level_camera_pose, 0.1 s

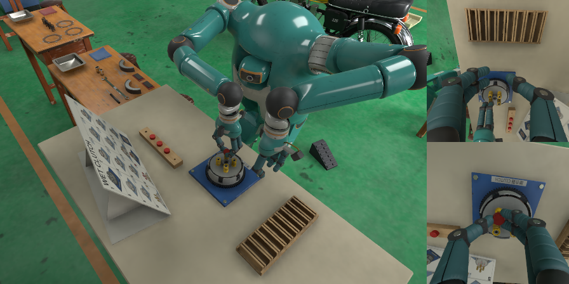R 53 741 670, 0 100 0, 79 0 -62, 10, tips 0 -15 146, 12 12 147, -12 12 146. L 159 643 510, 1 100 0, -76 1 -65, 27, tips 0 23 145, 12 -22 146, -12 -22 146. Base. Camera 848, 1 72 69, 100 -1 0
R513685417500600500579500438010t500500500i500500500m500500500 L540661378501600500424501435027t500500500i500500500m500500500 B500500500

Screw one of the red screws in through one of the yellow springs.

R514685418500600500537500407000t500522490i500483493m500485493 L540661378501600500424501435028t500501500i500499500
